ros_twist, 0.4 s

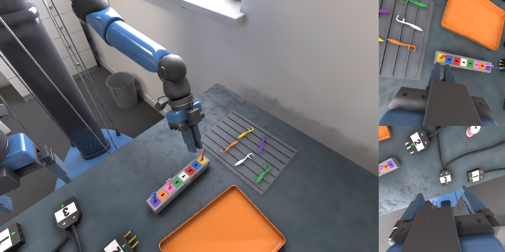R 511 -46 178, 0 0 -100, 0 -100 0, 94. L 532 309 65, 54 -4 -84, 19 -97 17, 13. Camera 806 119 547, -55 35 -76, 55 84 -1

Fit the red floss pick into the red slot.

right_twist: {linear: {x: 0.000, y: 0.000, z: 0.000}, angular: {x: 0.00, y: 0.00, z: 0.00}}
right_gripper: {position: 0.094}
left_twist: {linear: {x: 0.020, y: 0.005, z: -0.017}, angular: {x: -0.02, y: -0.01, z: 0.02}}
left_gripper: {position: 0.013}
